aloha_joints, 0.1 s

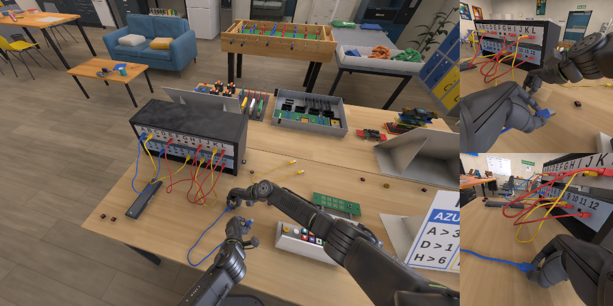R joints 34 18 -62 57 90 -37 -25, 480 -1 14, -34 41 -85, 77 64 0, 4, tips 13 27 104, 13 48 105, 5 38 53, -9 35 47, -18 35 43. L joints -13 1 -43 96 -48 -42 110, 384 -63 64, 37 -60 -71, -85 -53 0, 3, tips 13 -28 104, 13 -50 105, 5 -37 53, -9 -36 47, -18 -35 43. Torso joints 925. Base. Head 0 48. Camera 132 -1 743, 67 0 -75, 0 -100 0
[-0.229, 0.023, -0.744, 1.683, -0.831, -0.734, 1.913, 0.03, 0.013, -0.028, 0.104, 0.013, -0.050, 0.105, 0.005, -0.037, 0.053, -0.009, -0.036, 0.047, -0.018, -0.035, 0.043, 0.589, 0.307, -1.073, 0.997, 1.579, -0.651, -0.435, 0.04, 0.013, 0.027, 0.104, 0.013, 0.048, 0.105, 0.005, 0.038, 0.053, -0.009, 0.035, 0.047, -0.018, 0.035, 0.043, 0.925, 0.000, 0.000, 0.000, -0.001, 0.839]

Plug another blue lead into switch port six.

[-0.229, 0.041, -0.757, 1.730, -0.810, -0.759, 1.903, 0.00, 0.014, -0.040, 0.101, 0.015, -0.038, 0.101, 0.005, -0.037, 0.053, -0.009, -0.035, 0.047, -0.018, -0.035, 0.043, 0.593, 0.319, -1.077, 1.018, 1.572, -0.654, -0.415, 0.00, 0.015, 0.042, 0.099, 0.016, 0.033, 0.099, 0.005, 0.038, 0.053, -0.009, 0.036, 0.047, -0.018, 0.035, 0.043, 0.924, 0.000, 0.000, 0.000, -0.001, 0.839]
